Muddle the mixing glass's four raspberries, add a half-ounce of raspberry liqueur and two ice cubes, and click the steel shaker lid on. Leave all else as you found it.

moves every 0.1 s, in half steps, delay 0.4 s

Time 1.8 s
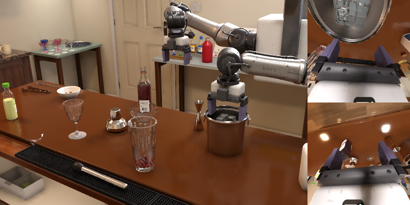C521 R521600631500600500582500442094e528559712 L555617519500600500582500442094e636582510

hold
R500496500 L500494500
R500482500e500482500 L500482500e500482500
R500466500e500464500 L500466500e500466500
R498454500e500456500 L498454500e500454500
R500448500e500458500 L500448500e500452500
R500454500e500460500 L500454500e500456500
R500458500e500460500 L500458500e500460500
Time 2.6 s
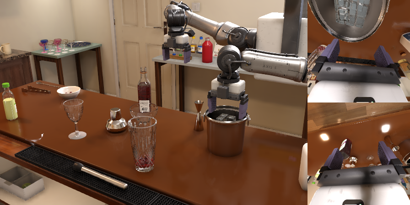C521 R521597631500600500582500442094e528557712 L555614519500600500582500442094e636581510

R500462500e500460500 L500462500e500462500
R500464500e500460500 L500464500e500462500
R500474500e500462500 L500474500e502468500
R500488500e500476500 Le502482500
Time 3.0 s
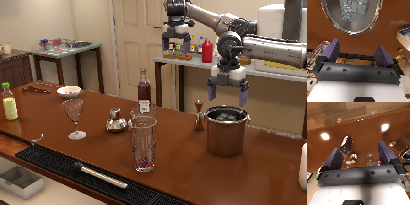C521 R521587631500600500582500442094e528548712 L555604519500600500582500442094e636571510

hold
R502500500
hold
hold
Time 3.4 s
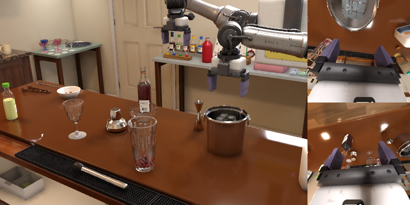C521 R521580631500600500582500442094e528539712 L555597519500600500582500442094e636563510

L500498500
B502500494
B506500484
B511500473
B516500462
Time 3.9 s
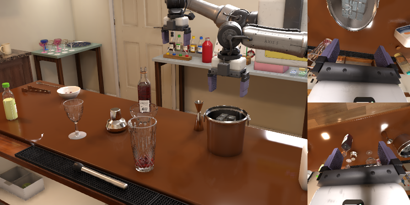C521 R521580631500600500582500442094e528538712 L555597519500600500582500442094e636562510

B520501452
B524502443
B527503436
B529505431
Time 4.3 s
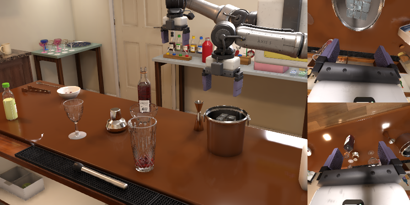C521 R520580635500600500579500439094e530538716 L549597522500600500579500439094e629562509

B530507427
B531509424
B532511422
B531512423
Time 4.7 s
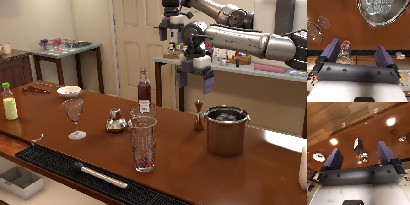C521 R518580648500600500567500426094e541538726 L527597531500600500567500426094e604562506

B528513426
B525514431
B522514436
B519514444
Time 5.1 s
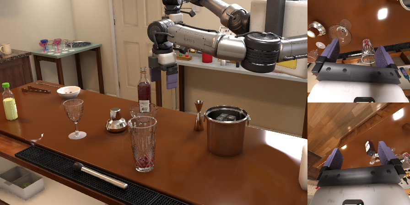C521 R520580664500600500549500413094e561538735 L502597549500600500549500413094e571562506

B516512452
B512510461
B508508472
B505504483
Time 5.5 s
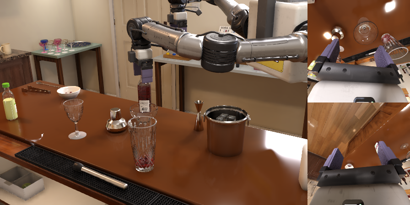C521 R527580677500600500529500404094e583538737 L485597568500600500529500404094e543562511

hold
hold
hold
hold
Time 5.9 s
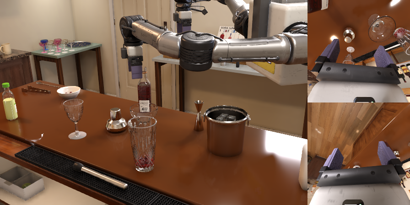C521 R534580682500600500517500401094e596538735 L479597579500600500517500401094e529562516

hold
hold
L499500496498506500500
L501500492494512501500
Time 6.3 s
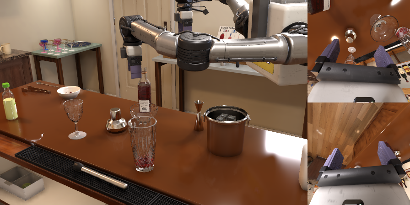C521 R535580683500600500516500401094e598538735 L478597581500600500516500401094e528562517

L502502488488518504500
L501502482485526506500
L501502476481538507500
L501502467477546505500
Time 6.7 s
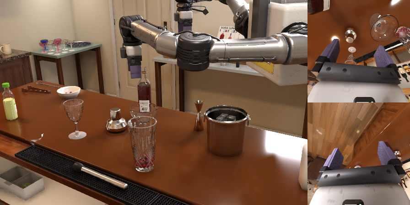C521 R535580683500600500516500401094e598538735 L478597580500600499514499401094e528562517

L502502457476552503500
L503498447476558501500
L503496437480560499500e510480454
L502496429483562494500e516480441
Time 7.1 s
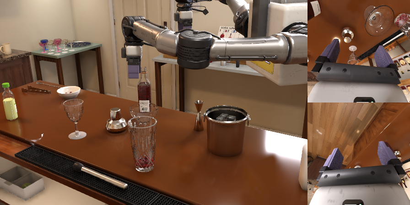C521 R535580683500600500516500401094e598538735 L478597576495599489494488401094e528560515

L503494419486562490500e521486432
L504492411492562485500e528490423
L504490402497562478500
L506488398499560476500
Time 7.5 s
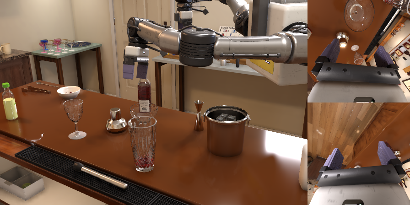C521 R535580683500600500516500401094e598538735 L479597565485596476454472416094e530557508

L506488402500554474500
L505490408502546473500
L505490421503536477500
L505492437501528480500
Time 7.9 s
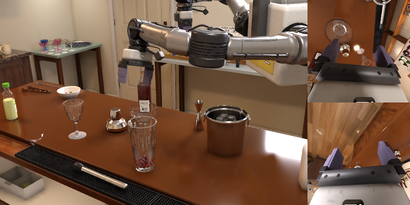C521 R535580683500600500516500401094e598539735 L480596546485596477418475449094e536554491

L504494457500520486500
L500496474501512492500e507492491
L500498486501506496500
hold
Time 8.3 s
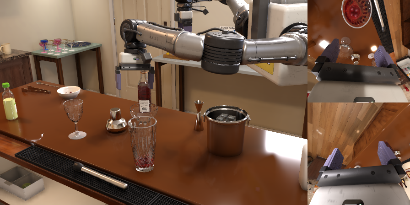C521 R535580683500600500515500401094e598539735 L481593525495598482402492482094e543555478

hold
hold
L499500494500494500460
L496498484500486502460
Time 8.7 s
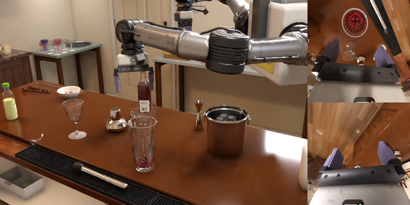C521 R535580683500600500516500401094e598538735 L481592519501599483400500492094e545554476

L492498473502478502460
L489498463506470503500
L487496451509458505460
L484496442509450505500
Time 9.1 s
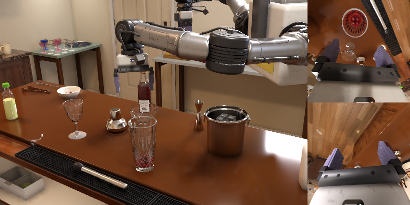C521 R535580683500600500516500401094e598538735 L481592518502599483400500491094e545554476

L481494434509444507500
L478498430509440507500
L478520430509444507500e514512482
L479548436509450505500e512520484
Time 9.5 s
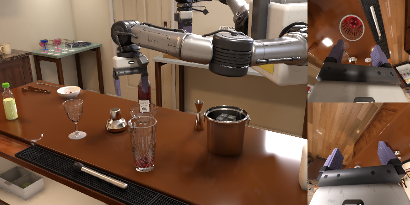C521 R535580683500600500516500401094e598538735 L479592510503599488405499468069e547555473

L483582450506466503500e507536489
L485608464503480504500
L488624475
L492620483
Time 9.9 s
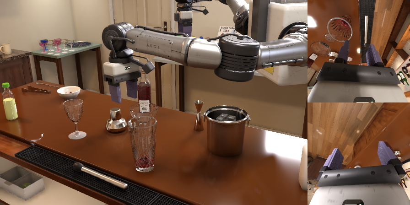C521 R535580683500600500515500401094e598538735 L474593495501600496428498431047e550557469

L492608489500500500500
L493594491e492540515
L495568493
L497542494
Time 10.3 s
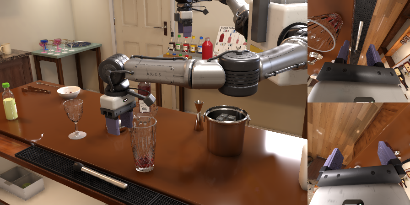C521 R535580683500600500515500401094e598538735 L471615486500600499442500419047e550567467

L499520496
hold
hold
hold
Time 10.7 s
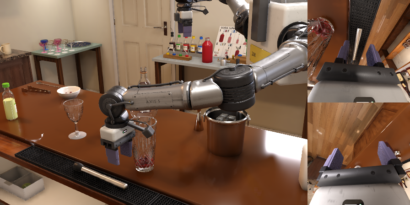C521 R535580683500600500515500401094e598538735 L470635484500600500442500419047e549577470

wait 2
L500518502500500500494
L500538502
L500560502
L500570500500502502500
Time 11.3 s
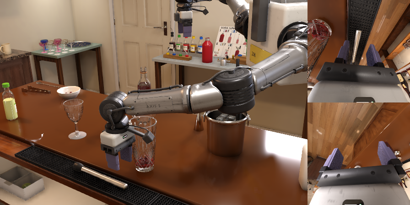C521 R535580683500600500516500401094e598538735 L470638484500600499442500419047e549578471

L500562502
L500546500
R498500500 L498536500500500500500
L500530500
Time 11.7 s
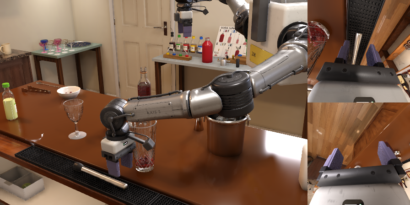C521 R535580683500600500515500401094e598538735 L469645484500600499442500419047e548582472

L500518500
hold
hold
L500500500500500500460
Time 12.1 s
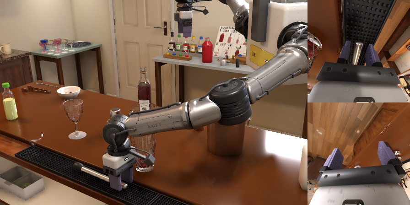C521 R535580683500600500515500401094e597538735 L469657484500600500441500419041e548588476

hold
hold
hold
hold
hold
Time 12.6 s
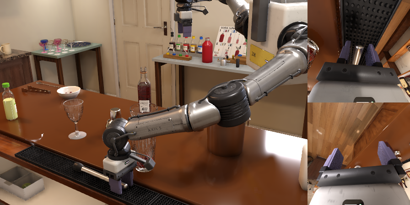C521 R535580683500600500515500401094e597538735 L469659484500600500441500419041e548590476

hold
hold
hold
hold
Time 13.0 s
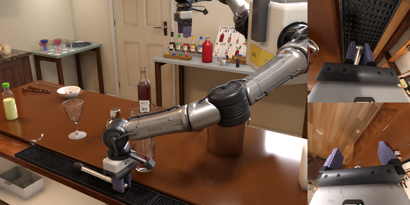C521 R535580683500600500516500401094e597538735 L469659484500600500441500419019e548590476

L500482500
L500460498e504470483
L496432488496506501500
L497410476490514501500
L493402467480522505500
L488402459473530508500
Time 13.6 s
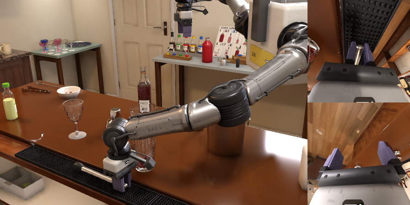C521 R535580683500600500516500401094e597538735 L470658484500600500441500419018e548589476

L484400458471534508500
L484394460469534508500
L481392466469534508500e508440485
L480392471469534508500e507440491
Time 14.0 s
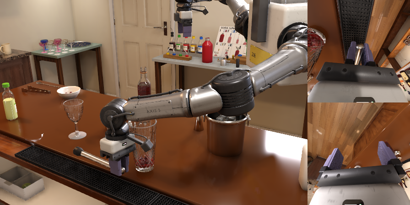C521 R535580683500600500515500401094e597538735 L469640480498600491433492426018e549578471

L479392477471534508500e509442493
L479390483471534508500e509444495
L479390491469534508500e506446499
L481392497469534508500
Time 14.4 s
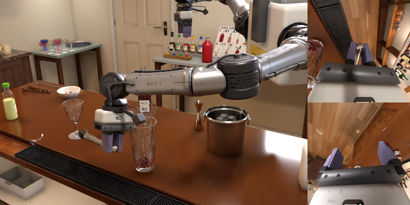C521 R535580683500600500515500401094e597538735 L465617471487594470418473450018e551566467

L484398504467532509500
L489406510467532509500
L496420517465532509500
L503430522465532509500
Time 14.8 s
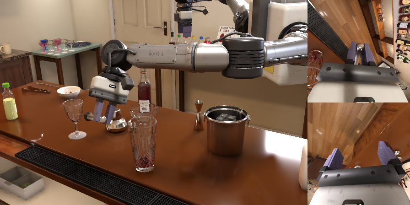C521 R535580683500600500516500401094e597538735 L461593467471584454411459482018e553553466

L510444531463530509500e521470489
L515456538463530509500e521472489
L520466544463530509500
L525470549463528509500
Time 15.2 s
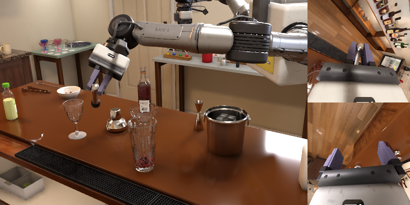C521 R534580683500600500515500401094e597538735 L458572469453568443413454516018e556545465

L530474552463528509500
L534478556463528509500
L539484559463528509500
L541488563461528510500
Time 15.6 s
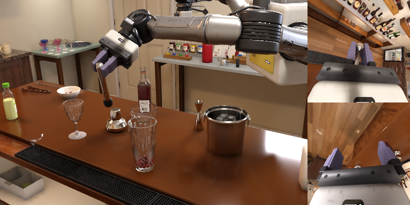C521 R535580683500600500515500401094e597538735 L462562477435546439424457549018e561539462

L545492564461530510500
L547498564463528507500e515490492
L544502556469524506500e512486496
L539504549473520506500
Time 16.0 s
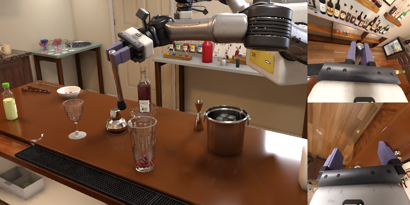C521 R535580683500600500516500401094e597538735 L469557490420524445440471574018e565537459

L529504534480516505500
L519502522488510504500
L509502509
hold
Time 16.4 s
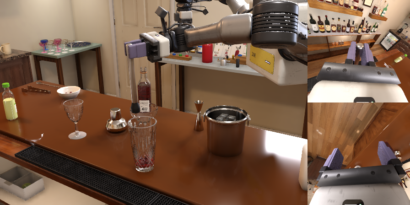C521 R535580683500600500516500401094e597538735 L480556504409505459459491591018e568535458

L498500500500500500500
hold
L500502500
L500514500
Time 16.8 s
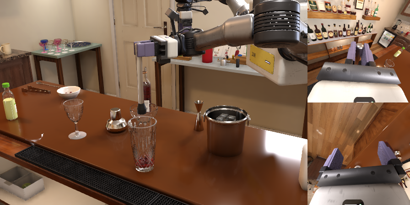C521 R535580683500600500515500401094e597538735 L485557509406498466466500594018e569535457

L500528500
L500550500498500500500
L498572500
L494584503
L491588505e467544513
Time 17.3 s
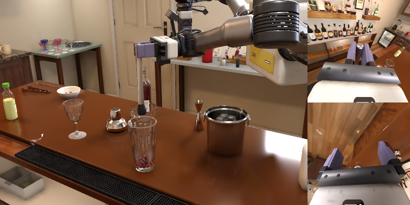C521 R535580683500600500516500401094e597538735 L485558509406498466466500594018e568535458

L487590508e463542521
L487586508
L492572503e481552507
L496556501e490554501
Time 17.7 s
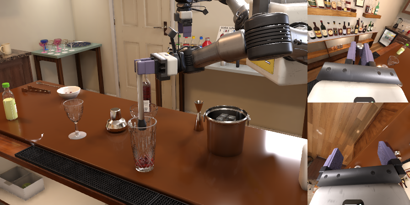C521 R535580683500600500515500401094e597538735 L484573509406498466466500594018e564543458

L500542500e496540499
L500532500
L500526500500500498500
L502526500501500496500
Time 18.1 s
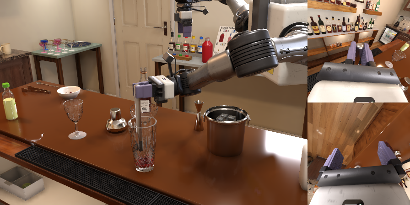C521 R535580683500600500516500401094e597538735 L482591511406498466466500594018e557554462

L504526501
L504526501501500494500
hold
L506522499
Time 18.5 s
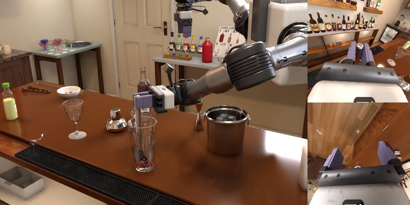C521 R534580683500600500515500401094e597538735 L481599511406498466466500594018e556560462

hold
L506522501
hold
hold
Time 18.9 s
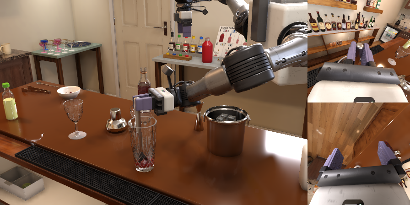C521 R534580683500600500516500401094e597538735 L481600511406498466466500594018e556561462

hold
L508524501
L510524503
L506508501501502496500
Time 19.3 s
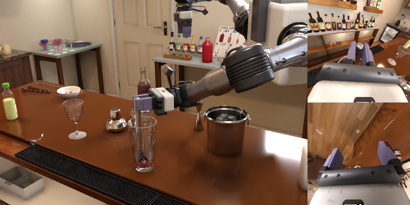C521 R534580683500600500516500401094e597538735 L481600511406498466466500594018e556561462

L502488500500502498500
L500472498
L499460496500500500500
L501470482
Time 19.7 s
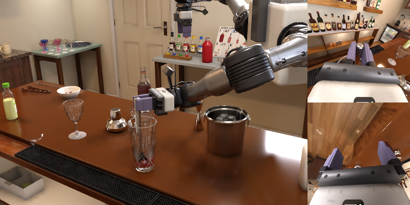C521 R534580683500600500516500401094e597538735 L481600511406498466466500594018e556562462

L508492469e524488481
L507514477
L503532492
L504542501500498498500
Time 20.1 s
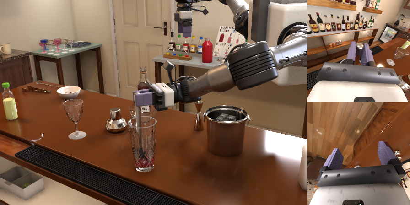C521 R535580683500600500516500401094e597538735 L481595510406498467467500594018e558559460

L504540501501500496500
L504532501
L506530501501500494500
hold
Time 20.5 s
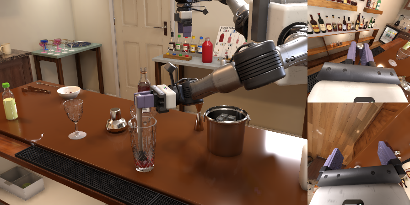C521 R534580683500600500515500401094e597538735 L483597506406498467467500594018e560559458

L506524499
L504506497501500496500
L502486498500498498500
L500472498e504476497
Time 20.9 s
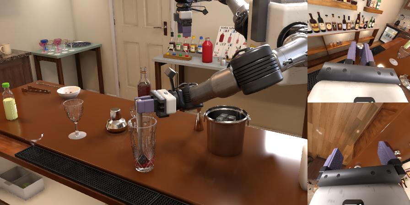C521 R534580683500600500516500401094e597538735 L483600506406498467467500594018e559561459

L502462500498500500500
L516472502
L531492506500500502500
L523514505
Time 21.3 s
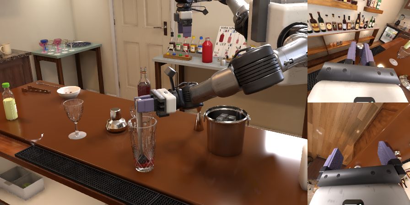C521 R535580683500600500516500401094e597538735 L483599506406498466466500594018e560561458

L508534503500500500500e500530498
R500500500 L504540501502500498500e501538496
L504538501501500496500e501534496
L504532501501500494500e500516498
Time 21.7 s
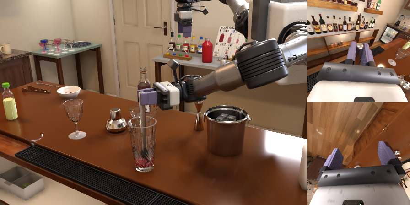C521 R535580683500600500516500401094e597538735 L486594506406498466466501594018e562557457

L506530501
L508530501
L506526501
L504508499501500494500
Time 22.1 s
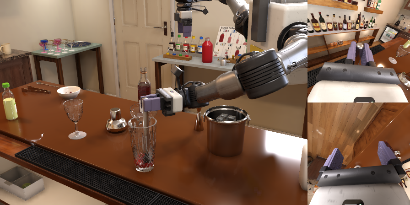C521 R534580683500600500515500401094e598538735 L487599507406498466466500594018e562564456

L500488498500500498500
L500472498
L498462502
L495472519
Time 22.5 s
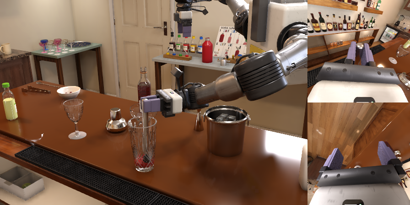C521 R534580683500600500516500401094e597538735 L487600507406497466466500594018e562564457

L495492533
L496514527
L499534508e486516512
L504542499500500498500e491516507
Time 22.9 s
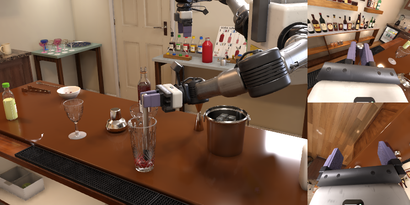C521 R535580683500600500516500401094e598538735 L487595507406498466466500594018e563562456

L504538501501500496500
L505532503
L506530503501502494500
L508530503
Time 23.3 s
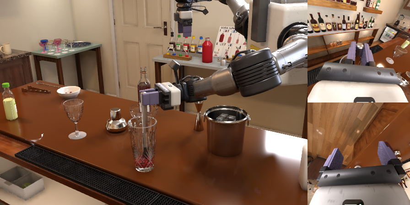C521 R535580683500600500516500401094e597538735 L487597512406498466466500594018e559563459

L506526501
L504508499501500496500
L502490498502500498500
L500474498500500498500
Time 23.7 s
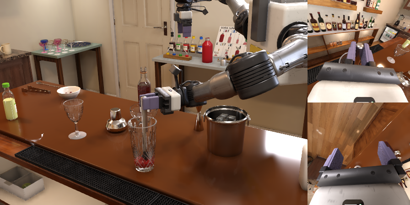C521 R534580683500600500516500401094e597538735 L486600512406497467467500594018e558565460

L496462501
L486470502
L480490503500500502500
L486516504e486504514
